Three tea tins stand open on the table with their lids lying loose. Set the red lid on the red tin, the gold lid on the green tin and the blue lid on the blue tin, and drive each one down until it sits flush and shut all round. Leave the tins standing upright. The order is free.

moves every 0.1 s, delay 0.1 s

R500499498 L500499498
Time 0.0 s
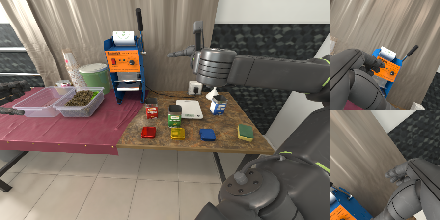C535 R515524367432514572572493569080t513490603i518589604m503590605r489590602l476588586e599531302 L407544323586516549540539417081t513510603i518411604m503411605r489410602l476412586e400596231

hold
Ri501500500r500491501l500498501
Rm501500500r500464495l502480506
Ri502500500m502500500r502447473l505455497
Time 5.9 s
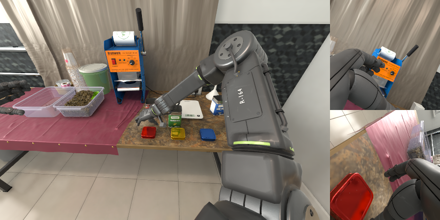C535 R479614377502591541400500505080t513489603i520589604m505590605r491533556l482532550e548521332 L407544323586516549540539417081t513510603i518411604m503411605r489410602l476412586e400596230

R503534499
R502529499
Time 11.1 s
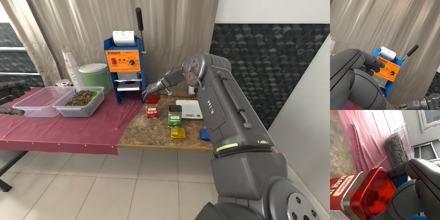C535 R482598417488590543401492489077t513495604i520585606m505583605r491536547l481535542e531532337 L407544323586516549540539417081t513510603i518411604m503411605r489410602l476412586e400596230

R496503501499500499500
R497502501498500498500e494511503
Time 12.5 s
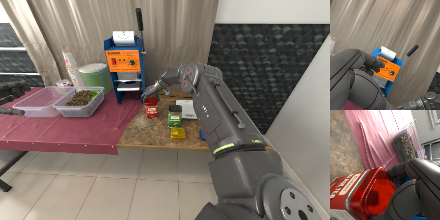C535 R481602418495593537401499490076t513494604i520583606m505583605r491536547l481535542e528538339 L407544323586516549540539417081t513510603i518411604m503411605r489410602l476412586e400596230

R501509497
R501507497
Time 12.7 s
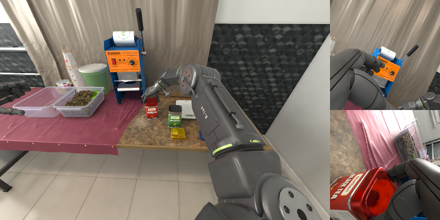C535 R481603418496593536401500490076t511494604i520584606m505583605r491536547l481535542e527540339 L407544323586516549540539417081t513510603i518411604m503411605r489410602l476412586e400596230

hold
Rt506544498i499480502
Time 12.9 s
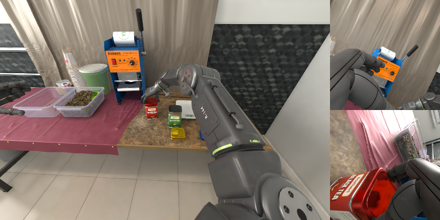C535 R481603418496593536401500490076t510494604i520583606m505583605r491536547l481535542e527540340 L407544323586516549540539417081t513510603i518411604m503411605r489410602l476412586e400596231

hold
hold
R501499499500500499500t503522502i500490502m500488500
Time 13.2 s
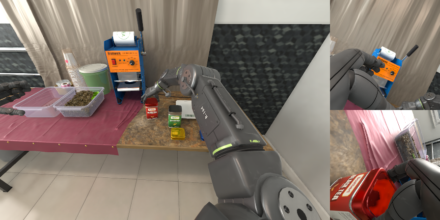C535 R481604418496593536401499490077t510494604i519584606m504583605r491536547l481535542e527540340 L407544323586516549540539417081t513510603i518411604m503411605r489410602l476412586e400596231

R501494499t499500500i501500500m500499500
R501493499t500499500i500501500m500501500
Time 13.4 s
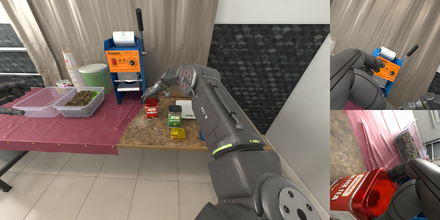C535 R481603417496593536401500490077t511494604i519584606m504584605r491536547l481535542e527540340 L407544323586516549540539417081t513510603i518411604m503411605r489410602l476412586e400596231

R501493498t499499500i500501500m500501500
Rt500499500i500501500m500502500
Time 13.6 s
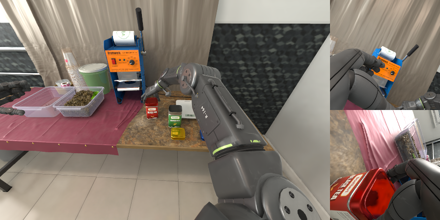C535 R481602417496593536401500490080t510491603i520586605m505585605r491536547l481535542e527539339 L407544323586516549540539417081t513510603i518411604m503411605r489410602l476412586e401596230

Ri500502499m500503500
Rt500498499m500503500
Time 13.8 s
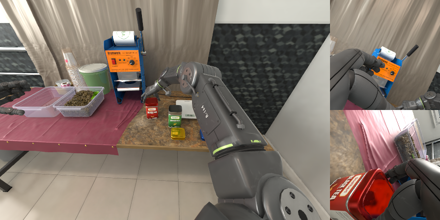C535 R481602417497593536401500490080t510491603i519587605m505586605r491536547l481535542e527538339 L408544323586516549540539417081t513510603i518411604m503411605r489410602l476412586e400596230

Rm500503500r500500501l500500501
R501490499t501499500r500499503l500499503e502500500
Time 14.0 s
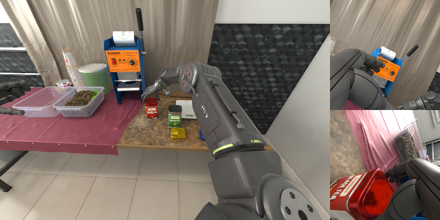C535 R481602417497593536401500490080t510490603i519587604m505588605r491536547l481535542e527538339 L407544323586516549540539417081t513510603i518411604m503411605r489410602l476412586e400596230

R501474498t502499500i500501500r501497504l501497503e504492498
R505460493500501500500m501501500r500499505l501499503e511478493
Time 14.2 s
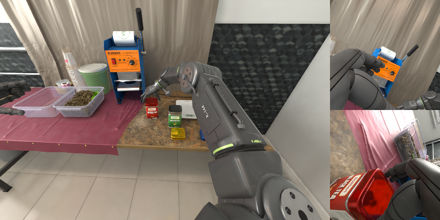C535 R481601417497593536401501490080t510490603i519588604m505589605r491535548l481535544e528538339 L407544323586516549540539417081t513510603i518411604m503411605r489410602l476412586e400596230

R513456483500503500500l501498503
R525464471500504500500t501500500r500499503
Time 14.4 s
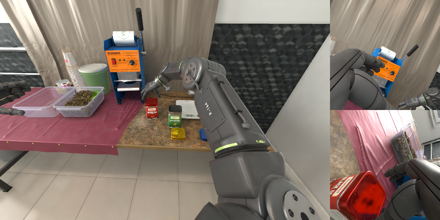C535 R482594416497593536400500490080t512489603i520589604m505589605r492534552l482533546e529535338 L408544323586516549540539417081t513510603i518411604m503411605r489410602l476412586e400596230

R535477459500504500500r500500502l500499502
R542490451499504500500r500500502e543452470
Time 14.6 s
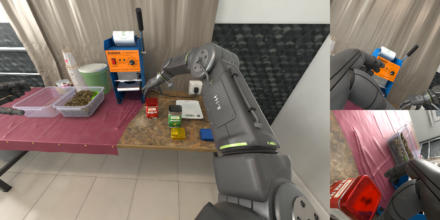C535 R486588412498593536400500493080t512489603i520589604m505590605r492533553l482532548e534527335 L408544323586516549540539417081t513510603i518411604m503411605r489410602l476412586e401596230

R545497447499504500500e543459468
R545503447498504500500l501501501e542467468
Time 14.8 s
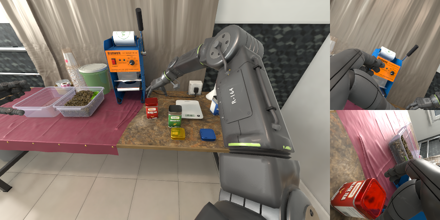C535 R493587404498593537400500495080t512489603i520589604m505590605r492534554l482532549e542518330 L407544323586516549540539417081t513510603i518411604m503411605r489410602l476412586e400596230

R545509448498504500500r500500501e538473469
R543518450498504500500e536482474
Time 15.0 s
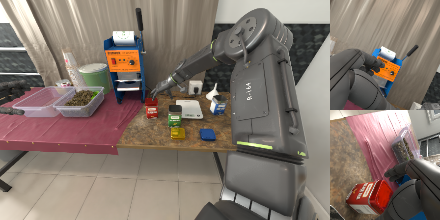C535 R500587396499593536400499497080t513489603i520589604m505590605r491534555l482532549e550512325 L407544323586516549540539417081t513510603i518411604m503411605r489410602l476412586e400596230

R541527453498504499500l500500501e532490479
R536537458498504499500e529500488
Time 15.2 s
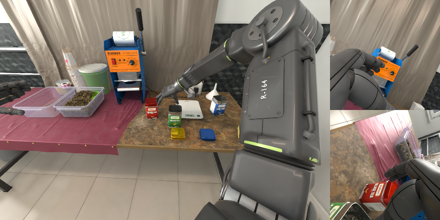C535 R507590388499593536400499500080t513489603i520589604m505590605r492534555l482533549e556508320 L407544323586516549540539417081t513510603i518411604m503411605r489410602l476412586e400596230

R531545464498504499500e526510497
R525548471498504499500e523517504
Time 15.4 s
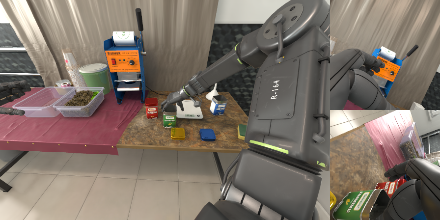C535 R513596381500594535400499502080t513489603i520589604m505590605r492534556l482533550e562508317 L407544323586516549540539417081t513510603i518411604m503411605r489410602l476412586e400596230

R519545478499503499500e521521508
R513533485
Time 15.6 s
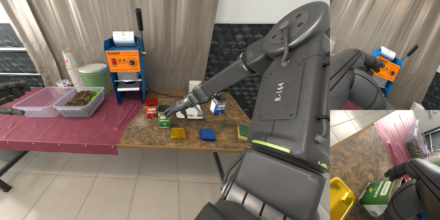C535 R517604377501594535400499504080t513489603i520589604m505590605r492534556l482533550e567510317 L407544323586516549540539417081t513510603i518411604m503411605r489410602l476412586e400596230

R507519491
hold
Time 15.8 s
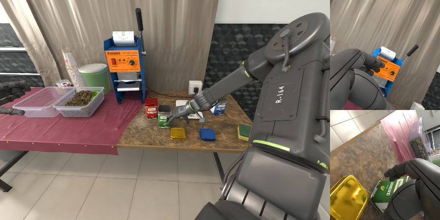C535 R519610375501594534400500505080t513489603i520589604m505590605r492534556l482533550e570514318 L407544323586516549540539417081t513510603i518411604m503411605r489410602l476412586e400596230

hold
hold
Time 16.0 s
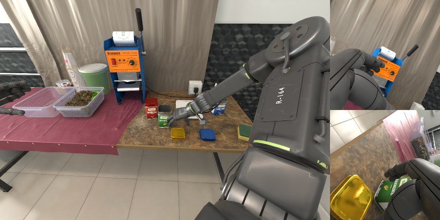C535 R519611374502594534400500505080t513489603i520589604m505590605r492534556l482533550e571515318 L407544323586516549540539417081t513510603i518411604m503411605r489410602l476412586e400596230

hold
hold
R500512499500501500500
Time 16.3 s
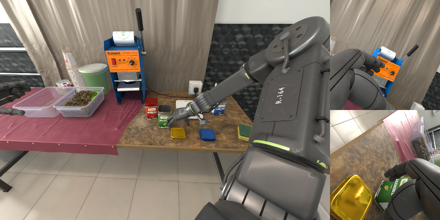C535 R519611374502594534400500505080t513489603i520589604m505590605r492534556l482533550e571515319 L407544323586516549540539417081t513510603i518411604m503411605r489410602l476412586e400596230

R500525500e504521513
R501535500
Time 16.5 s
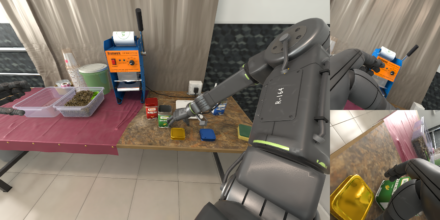C535 R519613374502594534400500506080t513489603i520589604m505590605r492534556l482533550e571516319 L407544323586516549540539417081t513510603i518411604m503411605r489410602l476412586e400596230

R501536500
R501532500
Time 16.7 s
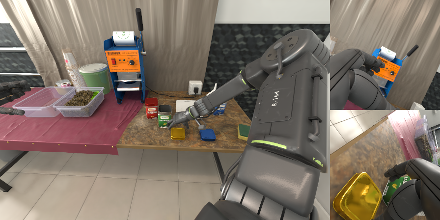C535 R519619374502594534400500506080t513489603i520589604m505590605r492534556l482533550e572520322 L407544323586516549540539417081t513510603i518411604m503411605r489410602l476412586e400596230

R501525499
R500515499
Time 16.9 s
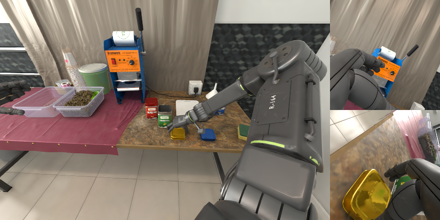C535 R519625375502594534400500506080t513489603i520589604m505590605r492534556l482533550e574525324 L407544323586516549540539417081t513510603i518411604m503411605r489410602l476412586e400596230

hold
hold
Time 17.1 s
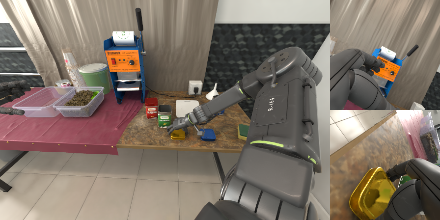C535 R519627375502594534400500506080t513489603i520589604m505590605r492534556l482533550e575529325 L407544323586516549540539417081t513510603i518411604m503411605r489410602l476412586e400596230

Rt500508502i500495501m500497500
Rt500510502i500492501m500495500
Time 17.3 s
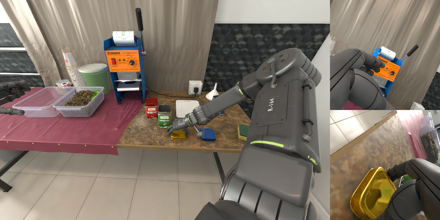C535 R519628375502594534400500506080t513489603i519588604m505590605r492534556l482533550e575530325 L407544323586516549540539417081t513510603i518411604m503411605r489410602l476412586e400596230

Rt500508501m500495500
Rt500502501i500499501m500495500
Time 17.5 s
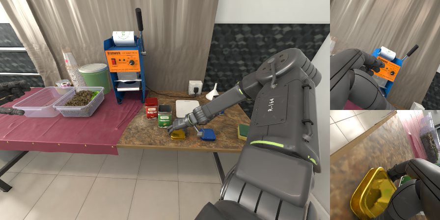C535 R519628375502594534400500506080t513493604i520585605m505587605r492534556l482533550e576530325 L407544323586516549540539417081t513510603i518411604m503411605r489410602l476412586e400596230

Rt500509502i500495502
Rt501526502i499486502m500490501r500500498l500501498
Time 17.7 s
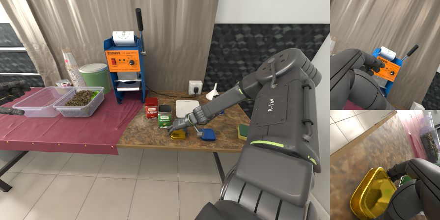C535 R519628375502594534400500506080t512492604i520586605m505585605r492534556l482533550e575530325 L407544323586516549540539417081t513510603i518411604m503411605r489410602l476412586e400596230

Rt502543498i499477501m500483499l501500498
Rt503547496i499475501m499479499r500500497l501500498
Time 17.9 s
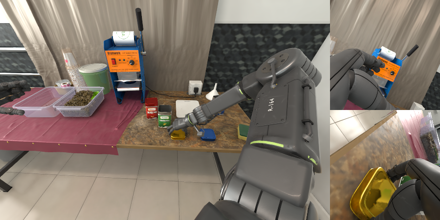C535 R519627375502594534400500506078t512494604i520585605m506585605r492534555l482533550e575530325 L407544323586516549540539417081t513510603i518411604m503411605r489410602l476412586e400596230

Rl501500498
Rr500500498
Rr500500498l500500498
Rt503545496r500500498l500500498
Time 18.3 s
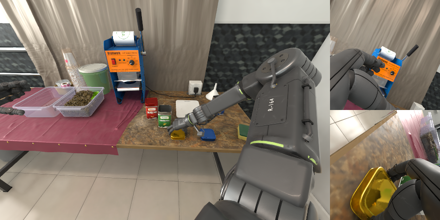C535 R519627375502594534400500506076t512496605i520584605m505585605r492534553l483533547e575529325 L407544323586516549540539417081t513510603i518411604m503411605r489410602l476412586e400596230

hold
Rr500500498l500500498
hold
R500491498
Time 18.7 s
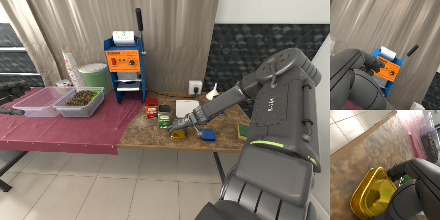C535 R519627375502594534400500506076t512496605i520584605m505585605r492533550l482533545e575529325 L407544323586516549540539417081t513510603i518411604m503411605r489410602l476412586e400596230

R500476497501500501500r500501498l500501499
R500458496502500502500
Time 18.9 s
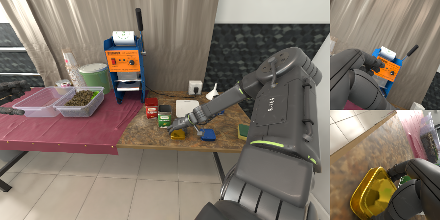C535 R519626375502594534400500506076t512496605i520584605m505585605r492533549l482533544e575529325 L407544323586516549540539417081t513510603i518411604m503411605r489410602l476412586e400596230

R501444494503500502500
R501437494503500502500
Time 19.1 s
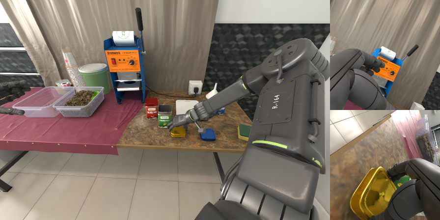C535 R519619374501594535400499506076t512496605i520584605m505585605r492534548l482534543e575525322 L407544323586516549540539417081t513510603i518411604m503411605r489410602l476412586e400596230

R501434496503500502500
R500437505503500503500
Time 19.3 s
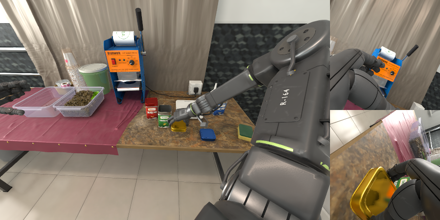C535 R519612374500593537400498506076t512496605i520584605m505585605r492534548l482534543e574517318 L407544323586516549540539417081t513510603i518411604m503411605r489410602l476412586e400596230

R499444520503500503500m500479499r500501499l500501500
R497458535503500503500
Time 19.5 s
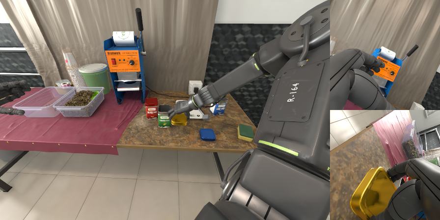C535 R519599375498592539400496506076t512496605i520584605m505585605r492534548l482534543e572509312 L407544323586516549540539417081t513510603i518411604m503411605r489410602l476412586e400596231

R495477547503500503500
R495494550503500503500
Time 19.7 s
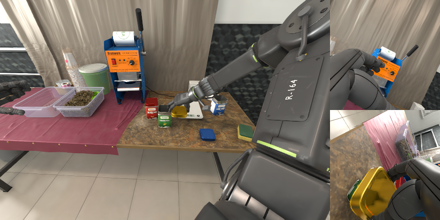C535 R519592381497592540400494506076t512496605i520584605m506585605r492535547l482535543e568506311 L407544323586516549540539417081t513510603i518411604m503411605r489410602l476412586e400596231

R496505546
R498507534
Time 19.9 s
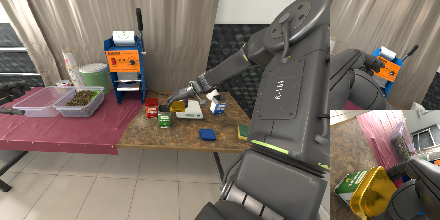C535 R518591389495591541400493506076t512496605i520584605m506585605r492535547l482535543e564507315 L407544323586516549540539417081t513510603i518411604m503411605r489410602l476412586e400596230

R499505519502501501500
hold
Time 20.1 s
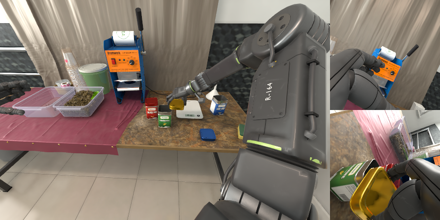C535 R518593395495591542400492505076t512496605i520584605m506585605r492535547l482535543e562511319 L407544323586516549540539417081t513510603i518411604m503411605r489410602l476412586e400596230

hold
hold
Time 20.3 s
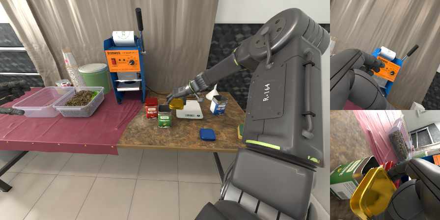C535 R517593396495590542401492506076t512496605i520584605m506585605r492535547l482535543e562512321 L407544323586516549540539417081t513510603i518411604m503411605r489410602l476412586e400596230

hold
R483499499501501499500
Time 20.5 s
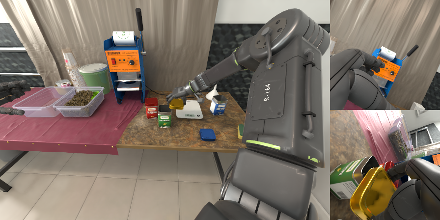C535 R517593396495590543401491506076t512496605i520584605m506585605r492535547l482535543e562512321 L407544323586516549540539417081t513510603i518411604m503411605r489410602l476412586e400596230

R467499498500503499500
R457499498500503499500
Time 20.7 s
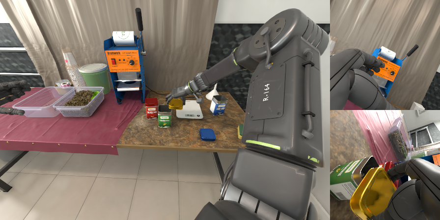C535 R517593396495590543401492506076t512496605i520584605m506585605r492535547l482535543e562512321 L407544323586516549540539417081t513510603i518411604m503411605r489410602l476412586e400596230

R460499497500503499500
R473499498
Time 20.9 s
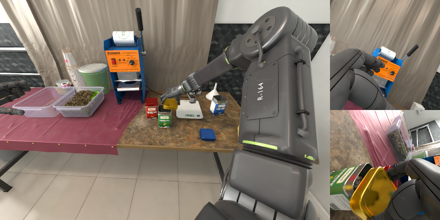C535 R508593396497590543401493509076t512496605i520584605m506585605r492535547l482535543e558511322 L407544323586516549540539417081t513510603i518411604m503411605r489410602l476412586e400596230

R486499498
hold
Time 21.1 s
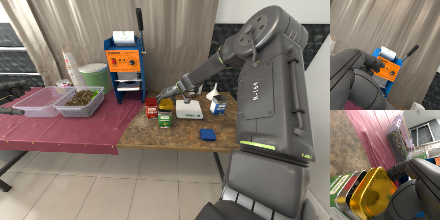C535 R504593396498590543401493510076t512496605i520584605m506585605r492535547l482535543e554511323 L407544323586516549540539417081t513510603i518411604m503411605r489410602l476412586e400596230

hold
hold
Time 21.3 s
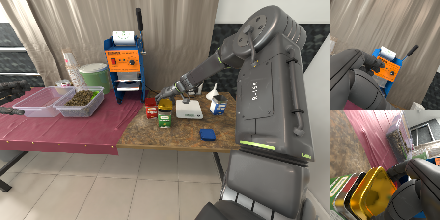C535 R503593396498590543401493510076t512496605i520584605m506585605r492535547l482535543e553511323 L407544323586516549540539417081t513510603i518411604m503411605r489410602l476412586e400596230

hold
R500505499
R500512499t504544496i498475501r499501500
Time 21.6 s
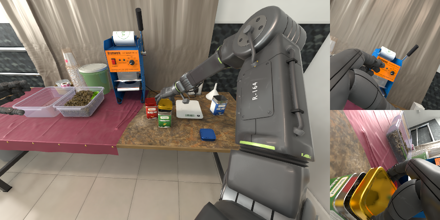C535 R503593396498590543401493510076t512496605i520584605m506585605r492535547l482535543e554511323 L407544323586516549540539417081t513510603i518411604m503411605r489410602l476412586e400596230

R500515500
R500514500
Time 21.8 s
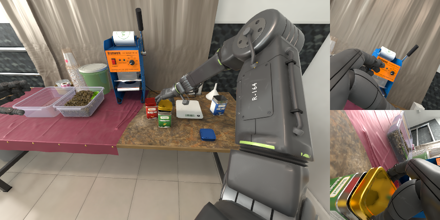C535 R503595396498590543401493510076t513496605i520584605m506584605r491536547l482535543e554512324 L407544323586516549540539417081t513510603i518411604m503411605r489410602l476412586e400596230

R498509501
R497505502
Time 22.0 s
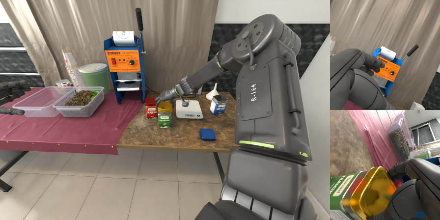C535 R503598397498590543401493510076t514496605i520584605m506584605r491536547l482535543e555514325 L407544323586516549540539417081t513510603i518411604m503411605r489410602l476412586e400596230

R497503502499499499500
R497502502498499498500
